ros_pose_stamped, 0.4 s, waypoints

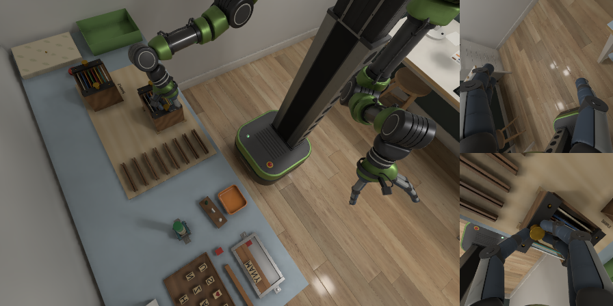R 678 -161 154, 9 -12 -99, 59 -79 15, 16, tips 0 -18 145, 12 15 146, -12 15 147. L 336 535 319, -18 68 -71, 67 -45 -59, 126, tips 0 75 145, 12 -74 147, -12 -74 147. Base. Camera 828 388 917, -30 -30 -91, -83 55 9
right_pose: {position: {x: 0.6783, y: -0.1613, z: 0.1543}, orientation: {x: 0.947, y: 0.313, z: 0.023, w: 0.070}}
right_gripper: {position: 0.0158}
right_thumb: {thumb_x: 0.0000, thumb_y: -0.0179, thumb_z: 0.1449}
right_index: {index_x: 0.0115, index_y: 0.0148, index_z: 0.1464}
right_middle: {middle_x: -0.0115, middle_y: 0.0152, middle_z: 0.1465}
left_pose: {position: {x: 0.3358, y: 0.5351, z: 0.3192}, orientation: {x: -0.849, y: -0.369, z: -0.057, w: 0.374}}
left_gripper: {position: 0.1261}
left_thumb: {thumb_x: 0.0000, thumb_y: 0.0752, thumb_z: 0.1454}
left_index: {index_x: 0.0115, index_y: -0.0741, index_z: 0.1465}
left_middle: {middle_x: -0.0115, middle_y: -0.0741, middle_z: 0.1465}
base: {forward: 0.0000, left: 0.0000, turn_left: 0.000}

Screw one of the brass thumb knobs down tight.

right_pose: {position: {x: 0.6801, y: -0.1614, z: 0.1546}, orientation: {x: 0.973, y: -0.220, z: -0.017, w: 0.071}}
right_gripper: {position: 0.0008}
right_thumb: {thumb_x: 0.0000, thumb_y: -0.0089, thumb_z: 0.1418}
right_index: {index_x: 0.0115, index_y: 0.0085, index_z: 0.1442}
right_middle: {middle_x: -0.0115, middle_y: 0.0071, middle_z: 0.1435}
left_pose: {position: {x: 0.3361, y: 0.5350, z: 0.3191}, orientation: {x: -0.849, y: -0.370, z: -0.058, w: 0.373}}
base: {forward: 0.0000, left: 0.0001, turn_left: 0.000}
